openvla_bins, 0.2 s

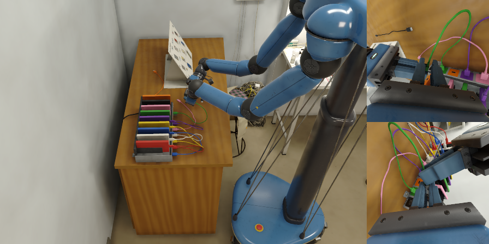R 21 -130 1661, -45 87 -19, -25 -33 -91, 11. L 43 -114 1643, -8 22 97, -39 89 -23, 18. Base. Camera 1915, -1 -73 -68

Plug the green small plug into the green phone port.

128 128 128 128 128 128 1 128 128 128 128 128 128 0 128 128 128
